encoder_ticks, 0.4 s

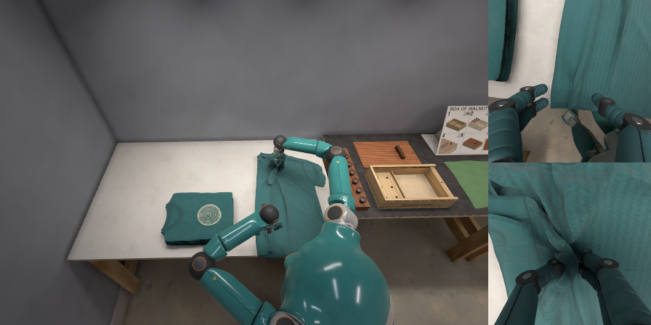R joints 77 91 -64 78 -82 77 -26, 507 -524 24, 0 0 -100, -83 -55 0, 0, tips 0 -8 145, 12 6 147, -12 7 147. L joints 113 26 -65 117 -94 91 -24, 327 -104 135, 10 -18 -98, -75 -66 5, 66, tips 0 43 146, 12 -41 147, -12 -40 146. Torso joints 405. Base. Camera 117 369 1201, 37 -53 -76, -82 -57 -1
2925,3078,1318,2940,1114,2925,1749,0,0,-8,145,12,6,147,-12,7,147,3336,2348,1311,3378,975,3082,1779,66,0,43,146,12,-41,147,-12,-40,146,405,0,0,2048

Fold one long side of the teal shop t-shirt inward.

2927,3074,1318,2938,1112,2926,1751,0,0,25,123,12,-21,131,-12,-20,131,3336,2348,1311,3377,975,3082,1778,66,0,42,146,12,-41,147,-12,-40,146,405,0,0,2048
